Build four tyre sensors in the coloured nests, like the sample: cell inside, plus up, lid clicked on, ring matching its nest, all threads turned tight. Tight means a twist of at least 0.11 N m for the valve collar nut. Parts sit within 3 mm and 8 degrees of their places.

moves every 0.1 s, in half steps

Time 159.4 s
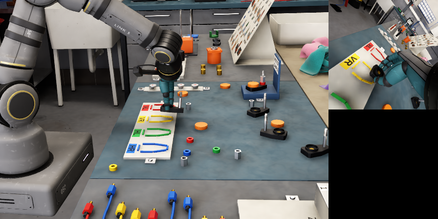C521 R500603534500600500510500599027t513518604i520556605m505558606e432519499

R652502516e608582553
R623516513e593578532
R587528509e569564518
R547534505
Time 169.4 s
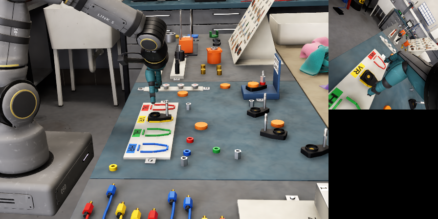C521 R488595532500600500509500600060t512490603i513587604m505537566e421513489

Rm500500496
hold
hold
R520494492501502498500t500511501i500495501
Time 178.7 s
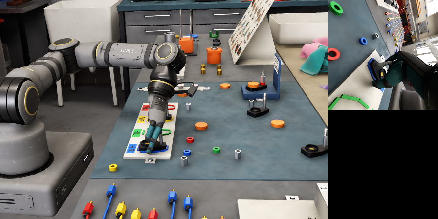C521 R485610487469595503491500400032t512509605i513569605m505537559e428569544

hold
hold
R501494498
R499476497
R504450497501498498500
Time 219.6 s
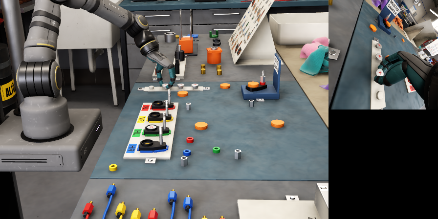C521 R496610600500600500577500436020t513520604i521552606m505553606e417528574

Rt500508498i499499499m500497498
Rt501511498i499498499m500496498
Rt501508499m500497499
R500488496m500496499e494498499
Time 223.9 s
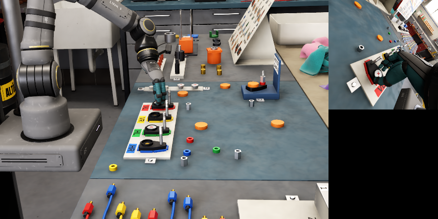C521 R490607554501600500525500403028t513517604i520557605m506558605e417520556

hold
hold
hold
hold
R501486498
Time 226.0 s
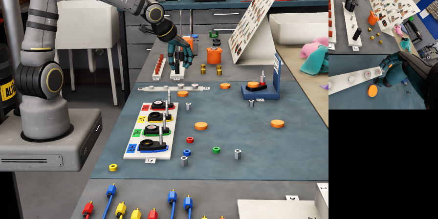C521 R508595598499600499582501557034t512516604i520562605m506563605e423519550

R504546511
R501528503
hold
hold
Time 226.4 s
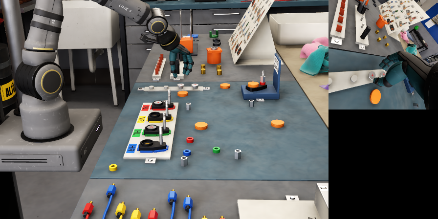C521 R508601599500600500576500565034t512516604i520562605m506563605e426520551

hold
R501522498
R500542500500498500500
R500554500
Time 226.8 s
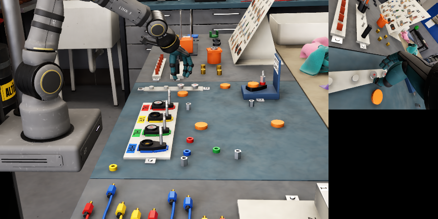C521 R508604599500600500576500565034t512516604i520562605m506563605e427521552

R500548500
R501530498
hold
R499504497
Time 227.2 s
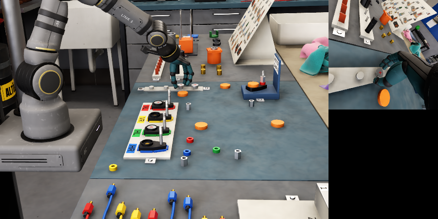C521 R508610599500600500576500565034t512516604i520562605m506563605e430522553

hold
hold
hold
Rt500505500i500496500m500495500
hold
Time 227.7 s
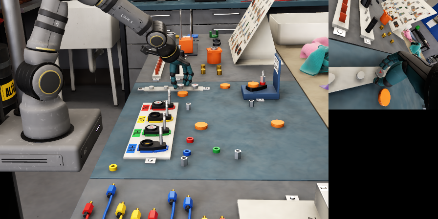C521 R508610599500600500576500565033t513517604i520561605m506562605e430522553

Rt500505500i500495500m500495500
Rt500504500i500495500m500495500
Rt500504500i500496500m500495500
Rt500504500i500495500m500495500
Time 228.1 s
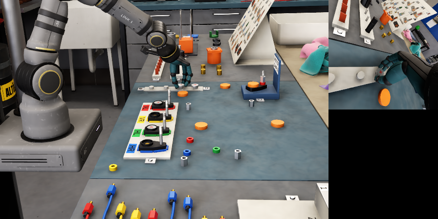C521 R508610599500600500576500565020t513522605i520555605m506555605e430522553

Rt500499500i500495500m499500500
Rt500501500i500499500m500499500
Rt501506498i500499499m500497498
Rt501509498
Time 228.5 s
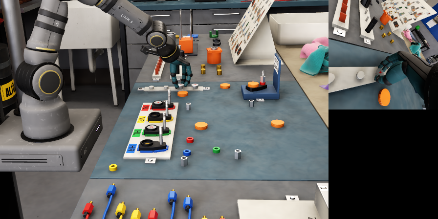C521 R508610599500600500576500565019t513522604i520554605m506554605e430522553

R501488498t501507498m500498499
R501470498i499497500m500497500
R499442484500496500500i499497499m499497499
R498416459500488500500m499496499
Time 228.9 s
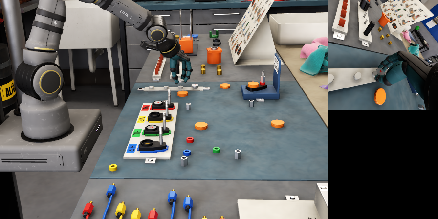C521 R508604598500600500575500566018t513523604i520554605m505554605e428521552

R496414422500476500500
R493438387500464500500t500507499i500497499
R487466362500456500500i500496499
R481486351502452501500t500509498m500496498
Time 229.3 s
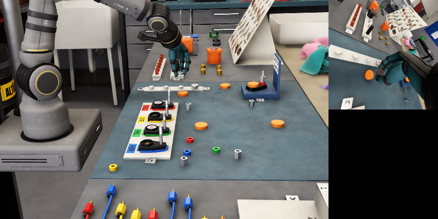C521 R507594579501600500560500580018t513523604i520554605m505554605e423518543

R473496349502450501500
R464500351499450502500i499496499m500495498
R451500354499450502500
R438500358499452502500
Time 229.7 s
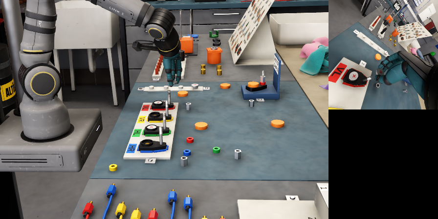C521 R500594554501600500534500594018t513524604i520554605m505554605e422518538

R432504365500456500500
R430512375499458502500
R443526399499468502500
R463540435499478502500
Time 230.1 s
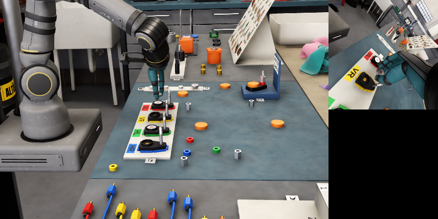C521 R489597534501600500512500599018t513524604i520554605m505554605e422518535

R483540467
R495528488
hold
hold
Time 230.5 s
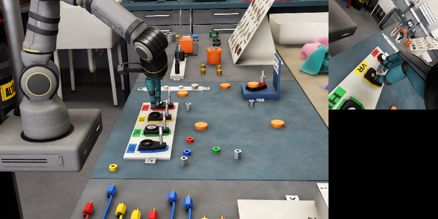C521 R488601532500600500509500600018t513524604i520554605m505554605e426519535

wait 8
R500500500
hold
hold
R500512500
R498526499
R498532499e522506511
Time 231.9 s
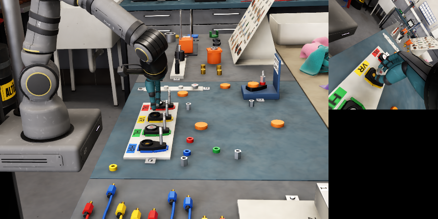C521 R487603532500600500509500600018t513524604i520554605m505554605e426519535

R498528499e522506511
R500518500e514504507
hold
hold
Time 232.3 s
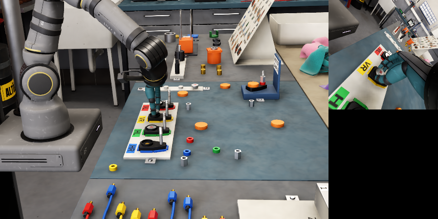C521 R487607532500600500509500600018t513524604i520554605m505553604e429519537

Rt500509498i499495499m501497500
hold
hold
Rt500505499i500498500m500498500
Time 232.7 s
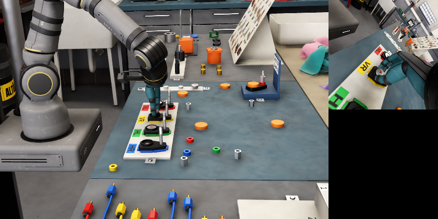C521 R487606532501600500509500600018t512523604i520553605m506553605e429519537

Rt500501500i500501500m499500500
Rt500499500i500501500m499501500
Rt500499500i500502500m500502500
Rt500498500i500503500m500503501
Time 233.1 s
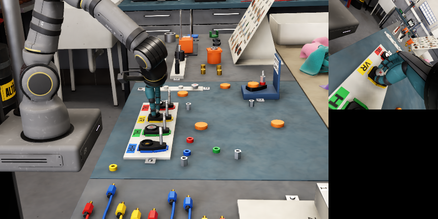C521 R487607532500600500509500600021t512521605i520555605m505554604e429519537

Rt500498500i500503500m500504501
Rt500495500i500506500m500509501
Rm500511501
Ri500504500m501512502
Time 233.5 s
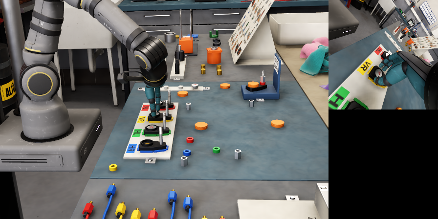C521 R487607532500600500509500600031t512517605i520560605m505560605e429519537

Rm500504501
R501498498i500501500m500499500
hold
hold
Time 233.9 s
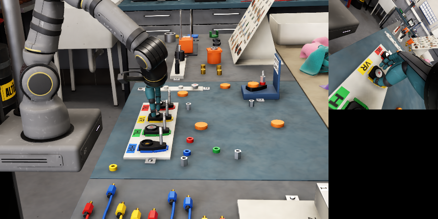C521 R487607532500600500509500600035t512516605i520562605m505563605e429519537

hold
R500488500
R502470501
R509448518502508501500
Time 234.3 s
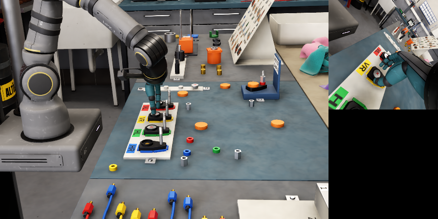C521 R487604532500600500510500600035t512516605i520562605m505563605e428519536

R523430544502518501500
R540434577500532500500
R555454607500544500500
R562478624500552500500
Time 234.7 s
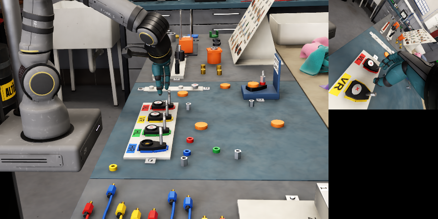C521 R494594546500600499529501596035t512516605i520562605m505563605e420517536

R567492633502556501500
R568498635503556499500
R569500636501556498500
R569500638501556498500
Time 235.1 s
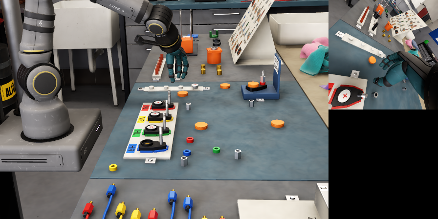C521 R506594569499600499558501581035t512516605i520562605m505563605e421517539

R569500638501558498500
R567506633502556496500
R563514626502552496500
R550528602502542496500
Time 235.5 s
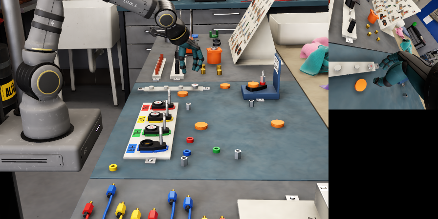C521 R517595591499600499581501559035t512516605i520562605m505563605e428520548

R534542568502528496500
R517542533501514498500
hold
hold
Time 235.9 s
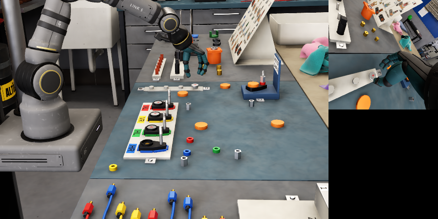C521 R520601598500600500586500551035t512516605i520562605m505563605e432523555

hold
hold
hold
R501522498e504504511
R501542498
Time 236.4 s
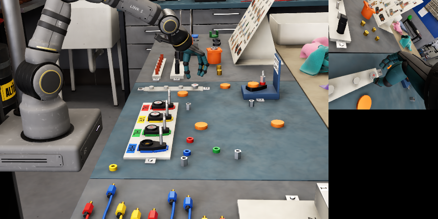C521 R520603598500600500586500551035t512516605i520562605m505563605e432523556

R501554498
R501548498
R499530497
R499514497
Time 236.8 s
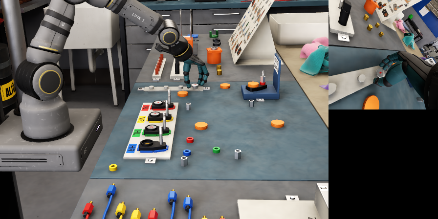C521 R520610598500600500586500551035t512516605i520562605m505563605e435525558

hold
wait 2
Rt500504500i500497500m500498500
Rt500506500i500495500m500495500
Ri500495500
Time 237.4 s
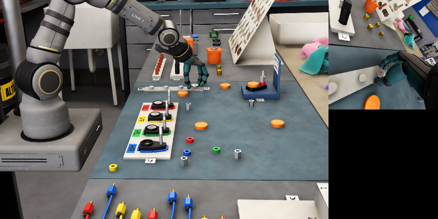C521 R520610598500600500586500551030t512518605i520560605m505561605e435525558

Rt500505500i500495500m500495500
Rt500505500i500495500m500495500
Rt500505500i500495500m500495500
Rt500500499i500495500m500495500
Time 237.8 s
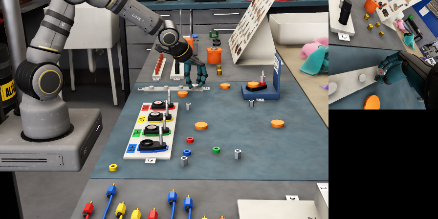C521 R520610598500600500586500551020t512523605i520555606m505556605e435525558

Rt501504499i500498500m500499500
Rt501509498i499497499m500498499
Rt501512497m500498498
R501496498i499496498m500497498
